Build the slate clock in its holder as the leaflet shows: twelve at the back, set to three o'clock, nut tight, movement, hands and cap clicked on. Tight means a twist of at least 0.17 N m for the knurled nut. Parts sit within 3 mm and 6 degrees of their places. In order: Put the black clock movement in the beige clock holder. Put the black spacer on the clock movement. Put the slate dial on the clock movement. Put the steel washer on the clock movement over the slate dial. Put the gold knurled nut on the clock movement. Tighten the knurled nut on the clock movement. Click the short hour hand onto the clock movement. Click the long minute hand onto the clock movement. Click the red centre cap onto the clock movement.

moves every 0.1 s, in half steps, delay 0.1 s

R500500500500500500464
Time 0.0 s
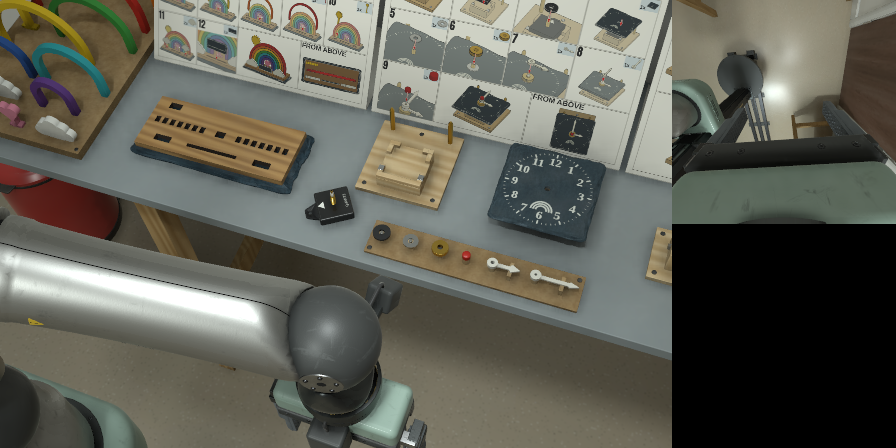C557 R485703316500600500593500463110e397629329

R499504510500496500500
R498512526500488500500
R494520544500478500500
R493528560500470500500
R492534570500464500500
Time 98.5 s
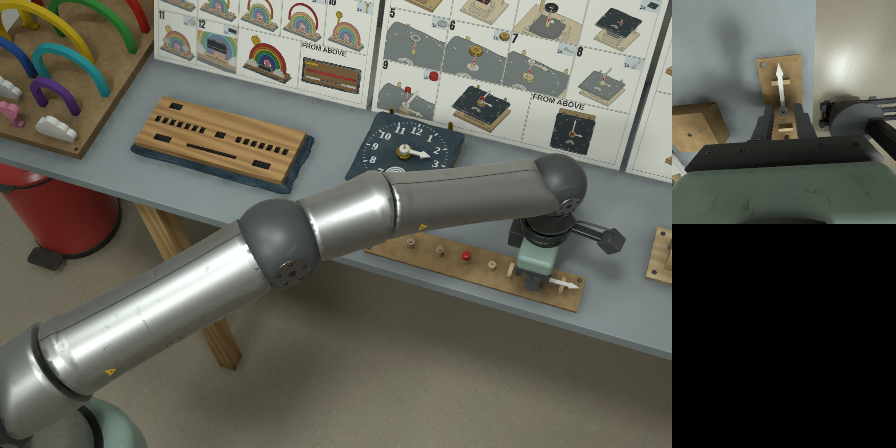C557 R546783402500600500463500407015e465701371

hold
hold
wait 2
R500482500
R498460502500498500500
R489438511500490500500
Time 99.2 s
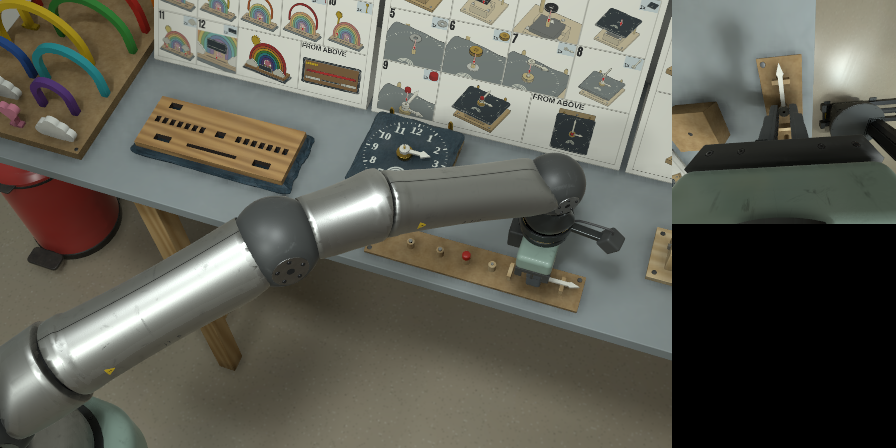C557 R546781402501600500463500407015e464698371

R480428522500480502500
R471442534500472502500
R467466539500466500500
R462484543500464500500
R462492543500464500500
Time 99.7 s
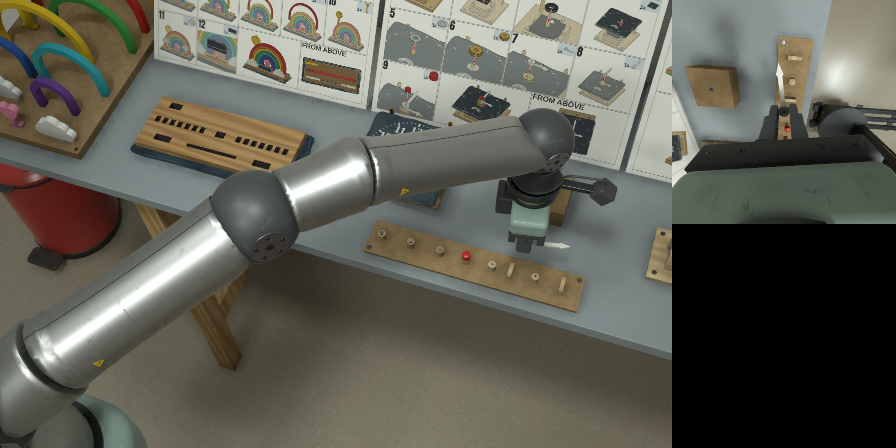C557 R539767410500600500487500401015e458687374

R462496543500464500500
R462496543500464500500
R462496543500464500500
R462498543500462502500
R462496543500462500500
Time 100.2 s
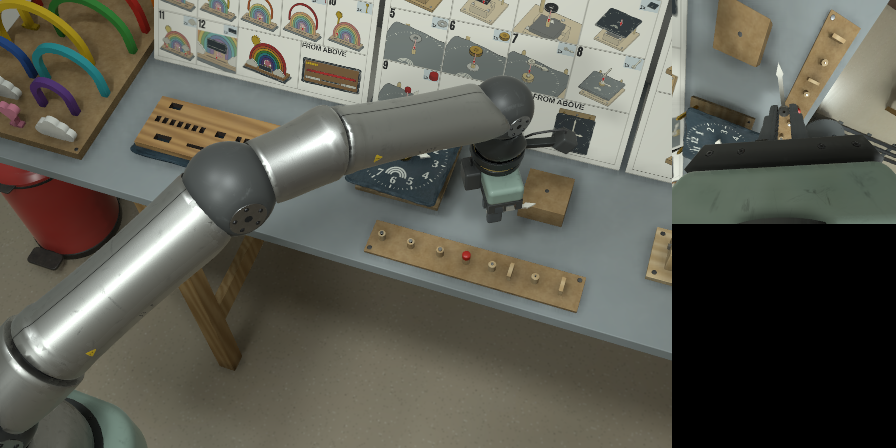C557 R529766422500600500521500402015e453682379

R462496543500464500500
R462496543500464500500
R464498543500464500500
R462496543500464500500
R462496543500464500500
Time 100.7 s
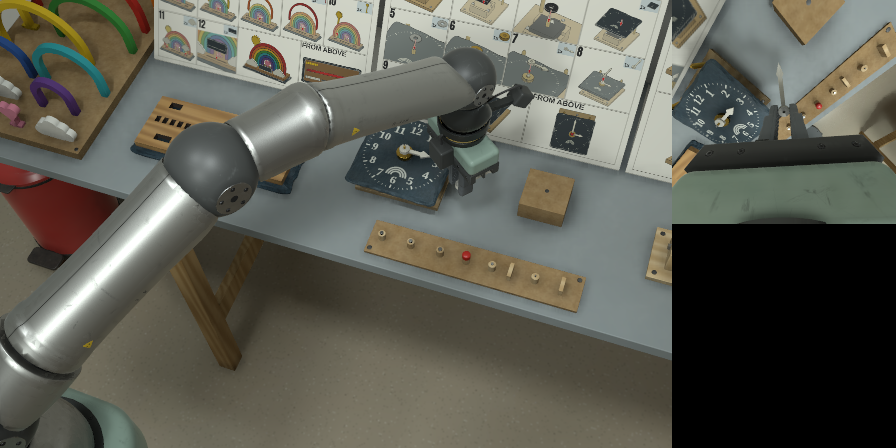C557 R519765434500600500554500416015e449679383

R462496543500462500500
R462496543500462500500
R462498543500464500500
R462498543500464500500
R464496541500464500500
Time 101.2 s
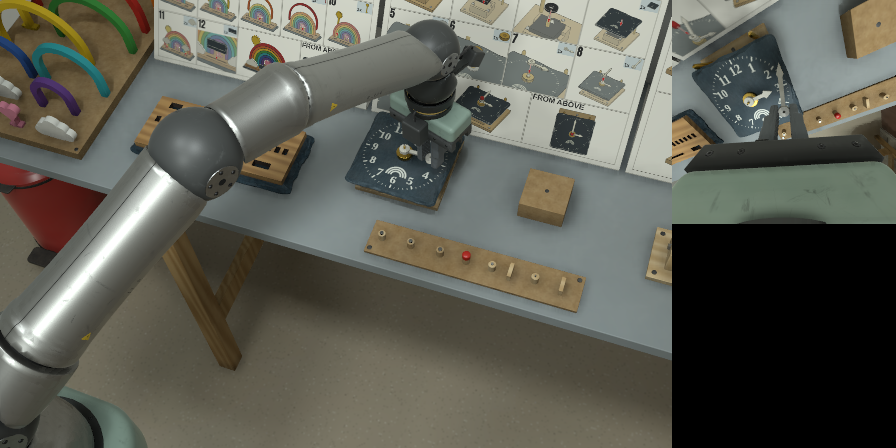C557 R508764446500600500580500440015e445678387

R467498539500466500500
R473506532500474500500
R482514521500484500500
R491514509500492502500
R496510504
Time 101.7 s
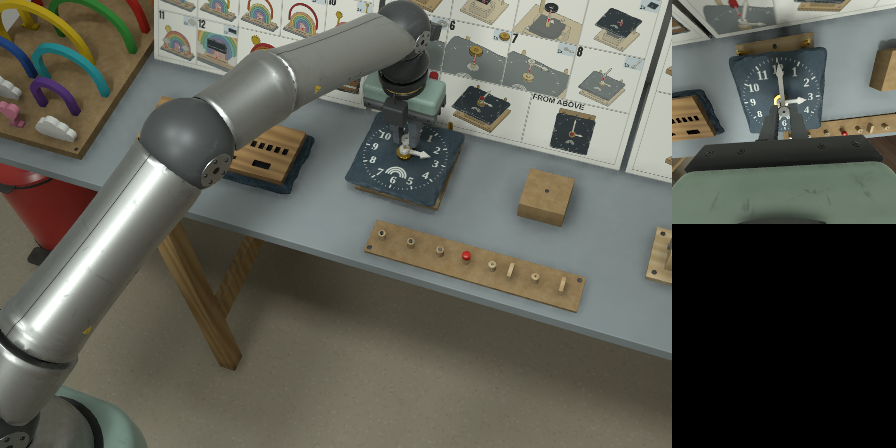C557 R501765454500600500592500461015e443680390

hold
hold
hold
R500506500
R500512498500502500500
R500514498
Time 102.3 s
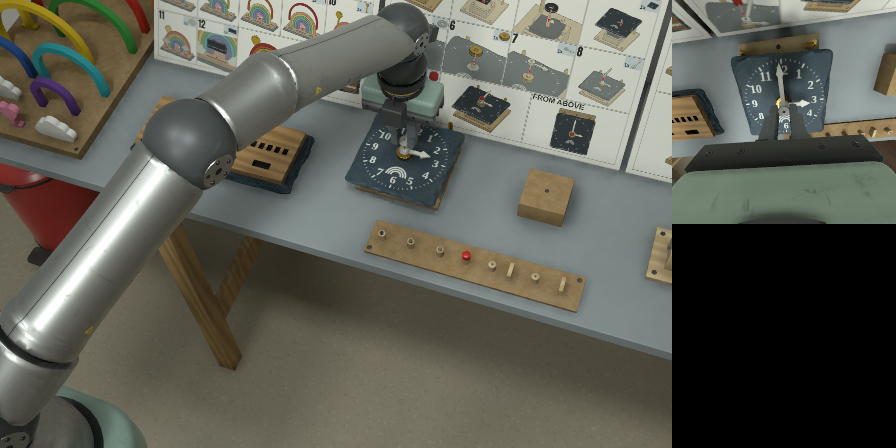C557 R501767454500600500592500461015e443681390

R500510500
hold
R500502500
hold
hold
R500506500
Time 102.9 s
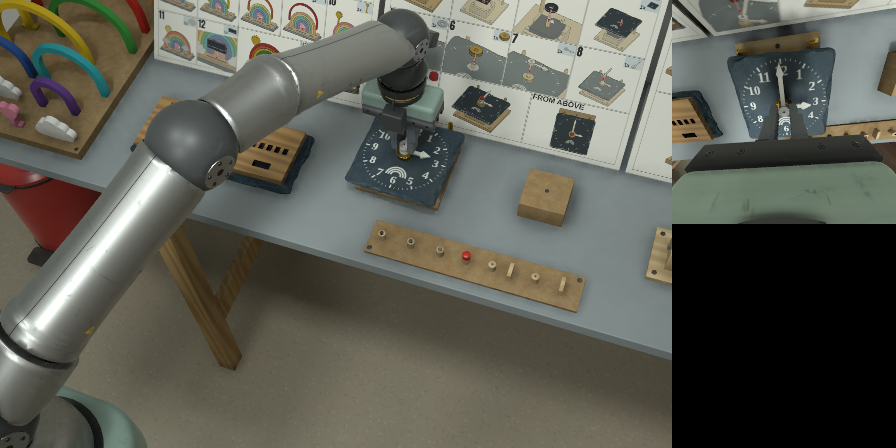C557 R501769454500600500592500460015e444681391

R500512500
R500516500
R500518500
hold
hold
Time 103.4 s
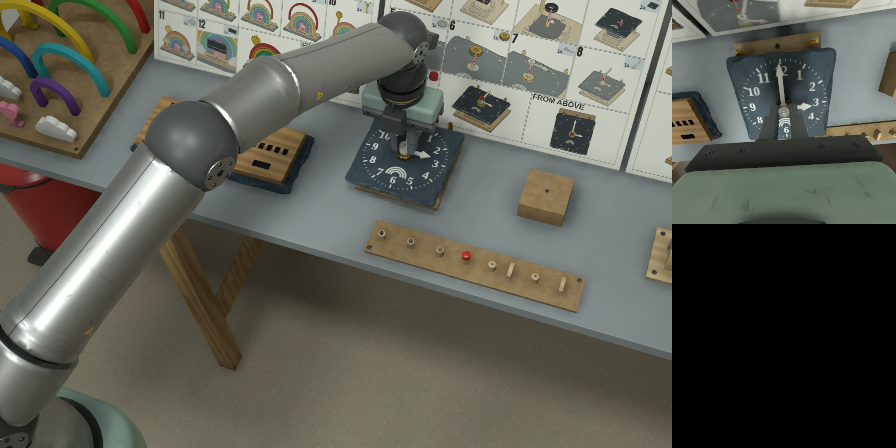C557 R501770454500600500592500460015e444681391

R500508500
R500502500
R500496500
R500494500
R500492500
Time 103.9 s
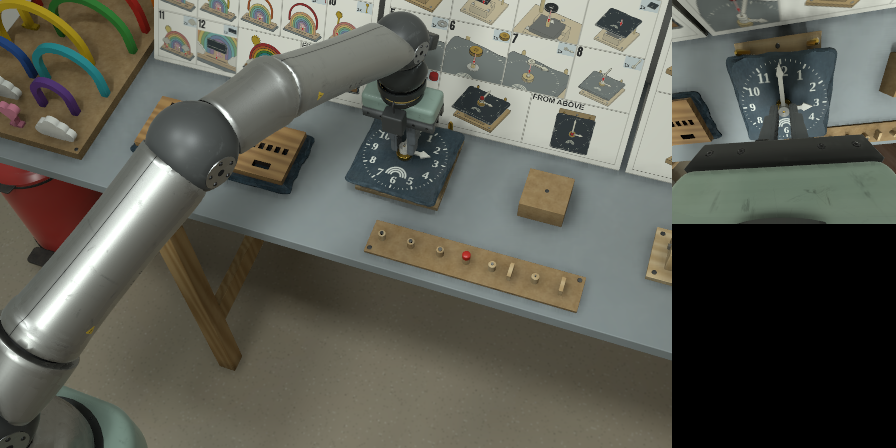C557 R501770454500600500592500460015e444681391

hold
hold
R500496500
R500498500500500498511
R500500500
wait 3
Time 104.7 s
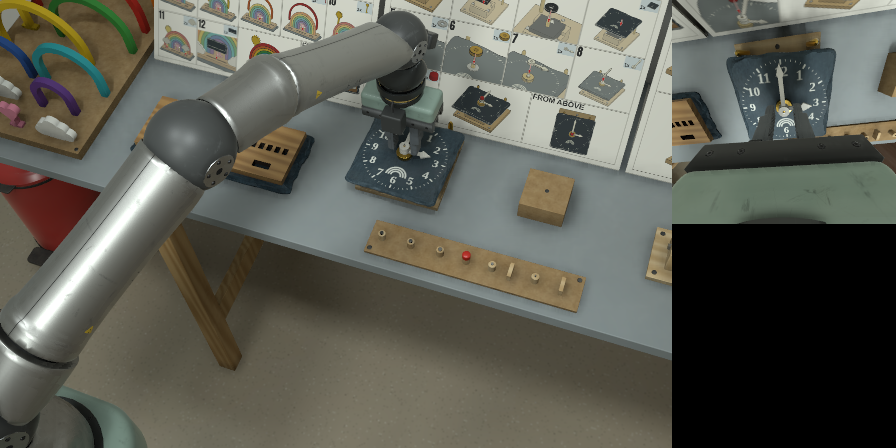C557 R501770454501600500592499460026e443681391

hold
R500486498
R503470492
R517472467
R531486440500498500500
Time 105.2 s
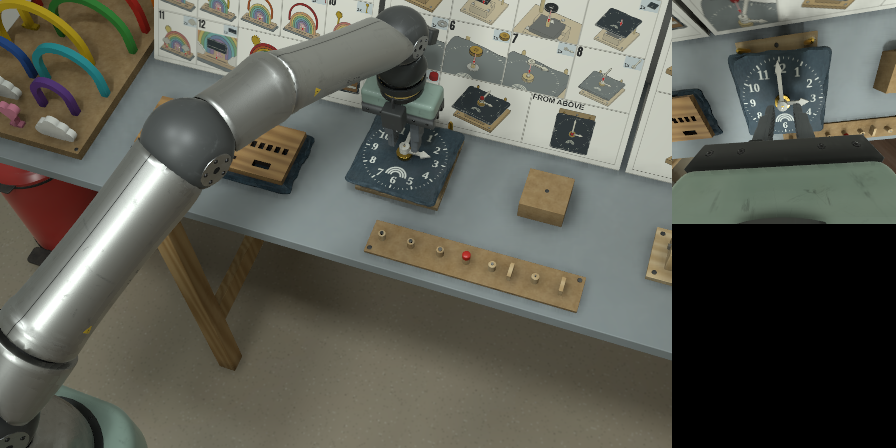C557 R502765451501600500592499460026e443678388

R539498421
R541502415500498502500e524480450
R543506413e526486450
R546506411500498500500e522486450
R541508413
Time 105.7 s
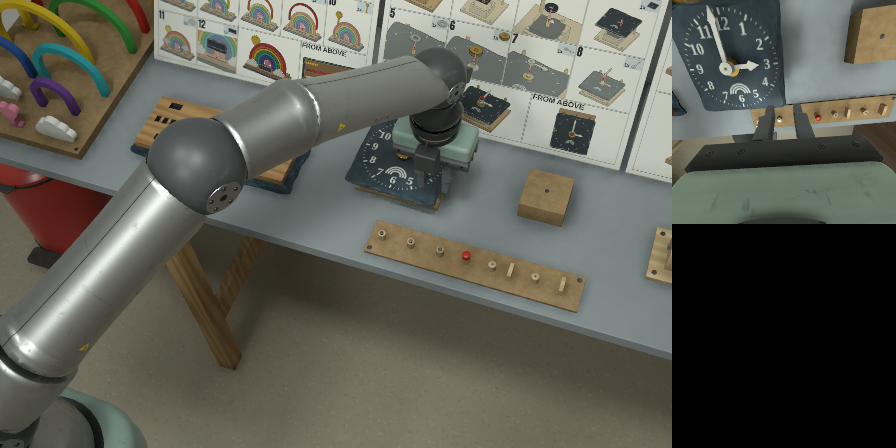C557 R514766428500600500593500462026e449672375

R541512419500498500500
R534526435
R524538452
R514538471
R507532487
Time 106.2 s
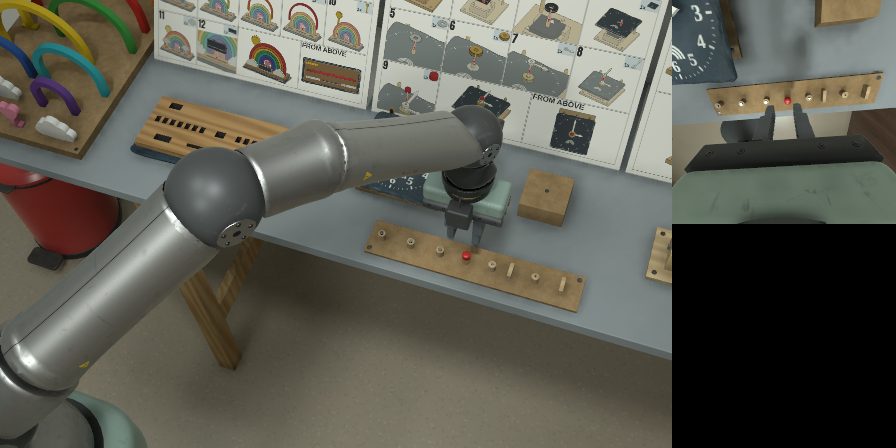C557 R522773412500600500593500463026e454674368

R502522496
R500510500
R500504500
hold
hold
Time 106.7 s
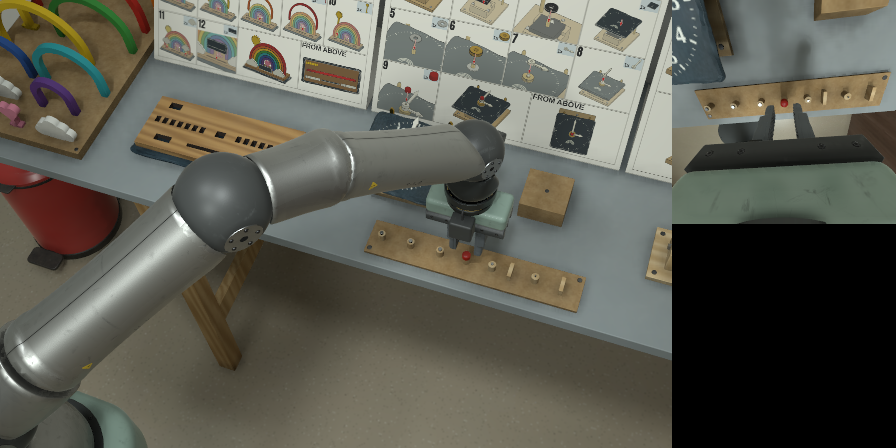C557 R522777412500600500593500463026e455675368

hold
R500510500
R500522500
R500528500
R500526500
R500518500
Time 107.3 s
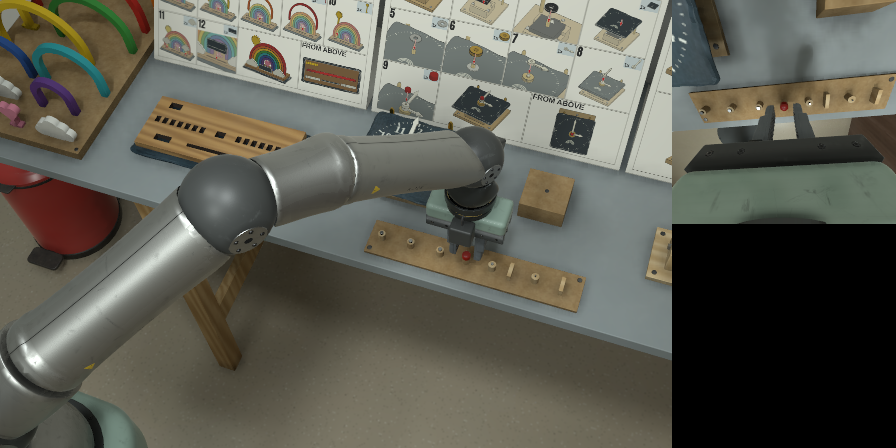C557 R522781412500600500593500463026e456678369

R500512500
hold
hold
R500500500500500500474
hold
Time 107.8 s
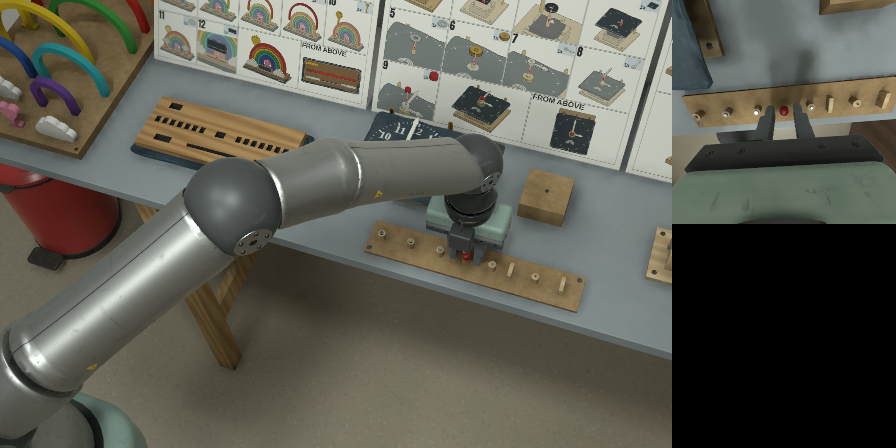C557 R522783412500600500593500463026e457679369

hold
hold
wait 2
R500482500
R498462502
R493440511
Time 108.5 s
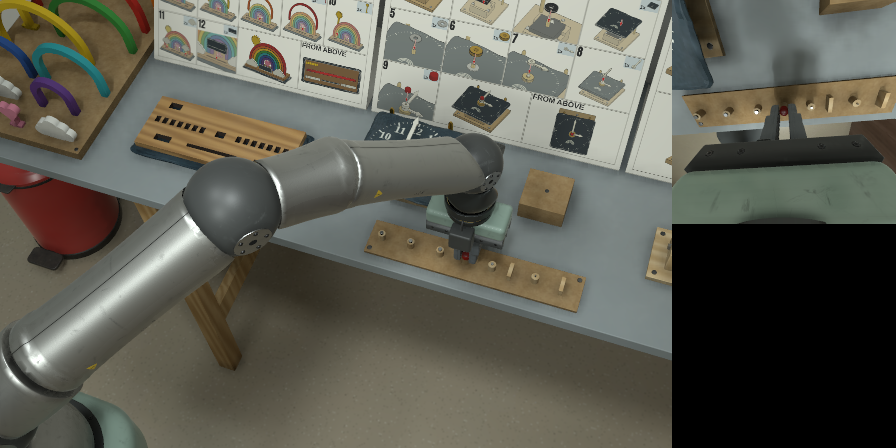C557 R522781412500600500593500463012e456677368

R488428527
R476438552
R464458573
R457478587
R454486591500502500500
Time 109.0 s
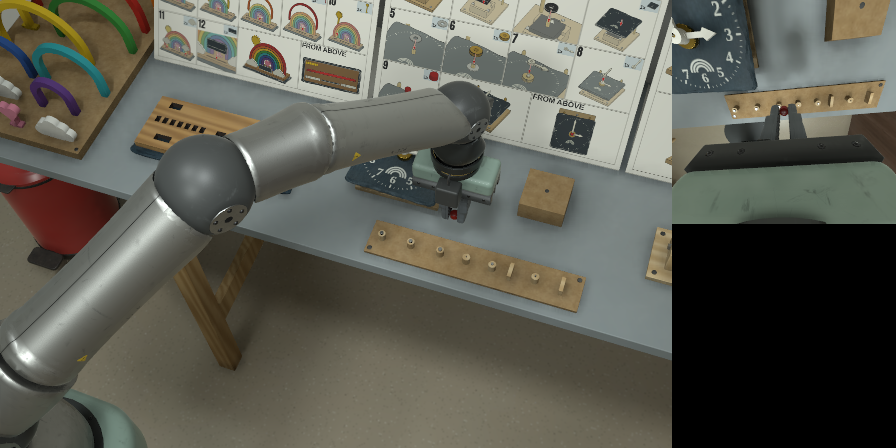C557 R516766425500600500593500463012e449672375

R454492591
R456492589
R461494581
R466494569
R476504548
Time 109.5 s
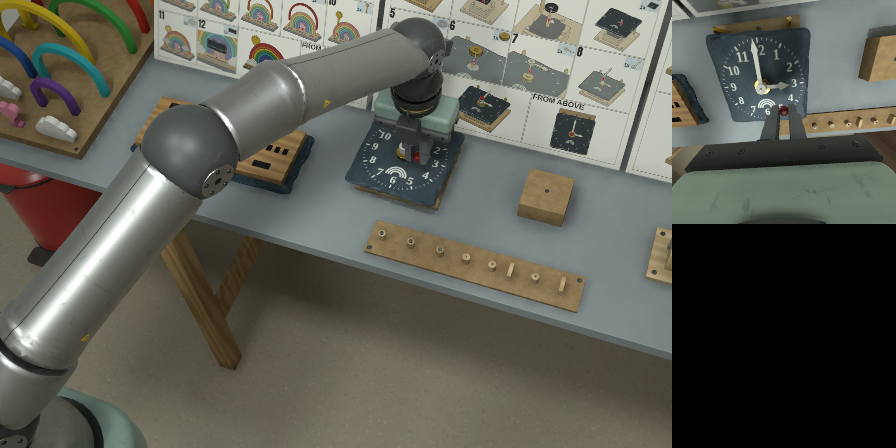C557 R504764448500600500593500462012e444677387

R486512529500502500500
R495514514
R498510506
hold
hold
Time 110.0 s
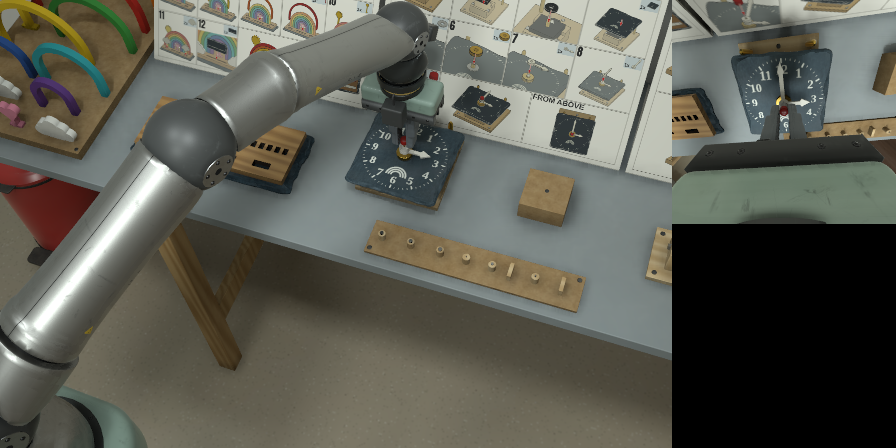C557 R501766454500600500592500461012e443680390

hold
R500506500
R500512500
R500510500
hold
hold
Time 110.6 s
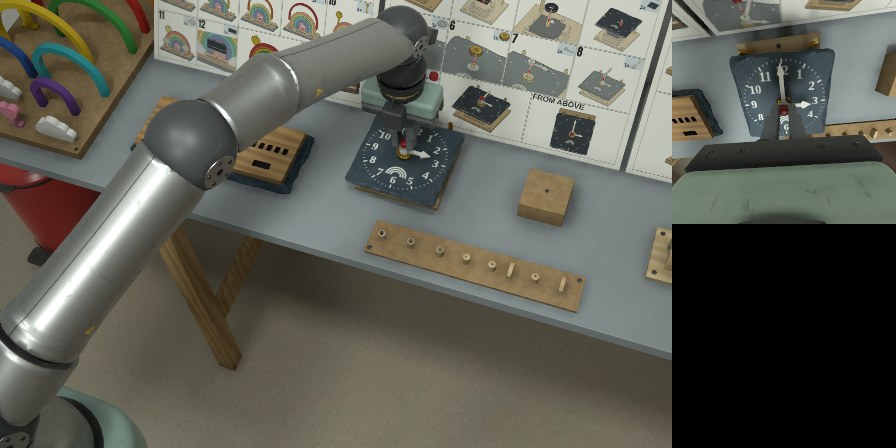C557 R501768454500600500592500461012e443681390

R500504500
R500506500
R500512500
R500516500
R500516500
hold
R500508500
R500502500
R500498500
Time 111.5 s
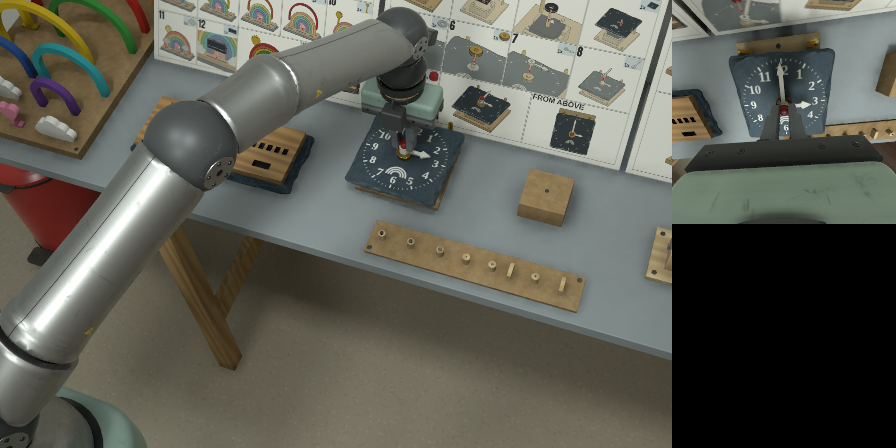C557 R501768454500600500592500461012e444681390

R500494500
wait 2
R500496500
R500498500500500500511
hold
R500500500
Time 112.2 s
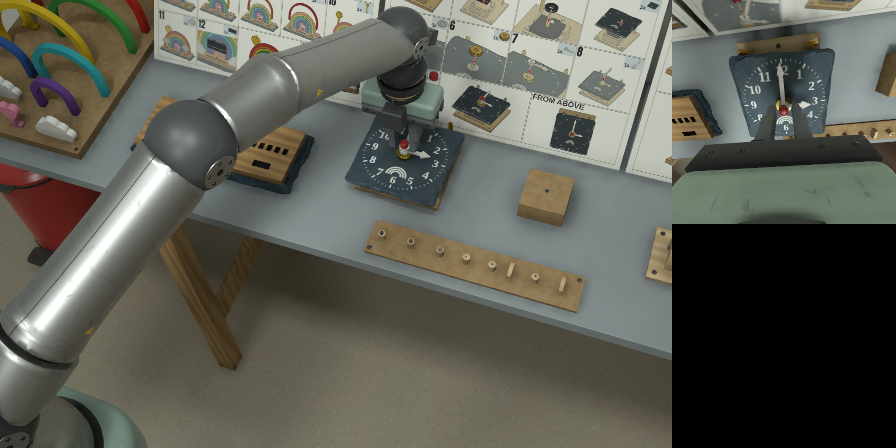C557 R501768454500600500592500461023e444681390

hold
hold
hold
R500484500
R498466498500500500540
R495442488500500500540
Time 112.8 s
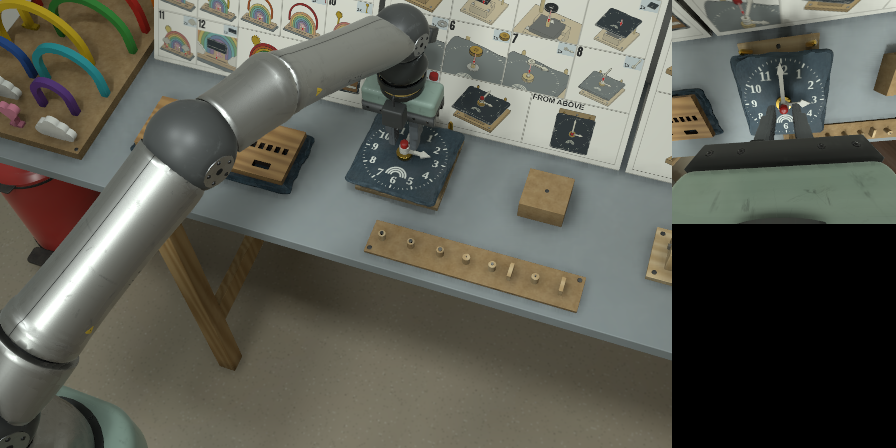C557 R501764454500600500592500461034e443679390

R490430475500500500540
R485434463500500500517
R484446456
R487460463500500500500
R488474473
